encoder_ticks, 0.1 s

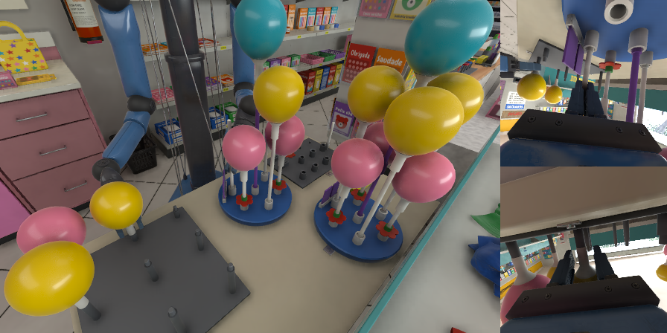R joints 25 -4 85 79 -39 -87, 583 -296 817, 94 25 -22, -25 97 0, 37. L joints -17 -6 113 23 -54 -27, 525 6 887, 65 -53 -54, 63 77 0, 9. Torso joints 647. Base. Camera 1042 -146 1314, -73 30 -62, 37 93 1
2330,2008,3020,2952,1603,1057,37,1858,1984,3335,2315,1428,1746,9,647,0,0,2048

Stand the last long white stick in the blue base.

2329,2009,3020,2949,1603,1060,37,1856,1987,3334,2307,1414,1753,0,646,0,0,2048
